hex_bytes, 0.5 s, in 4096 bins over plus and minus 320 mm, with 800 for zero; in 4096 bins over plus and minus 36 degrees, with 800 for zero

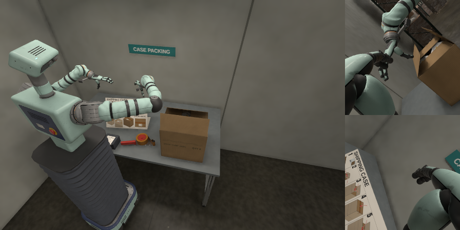R -261 675 1105, -16 96 22, -54 -27 80, 81, tips 13 -31 89, 18 110 90, 4 110 91. L -516 631 1095, 42 90 -6, -90 43 12, 81, tips 12 31 88, 18 -110 90, 3 -111 91. Base. Camera 1157, 0 64 77, 100 0 0

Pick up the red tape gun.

97663B943AA2789A220008008008008008008008008008007FE7FC803800800800000800800800800800800800800800800800800
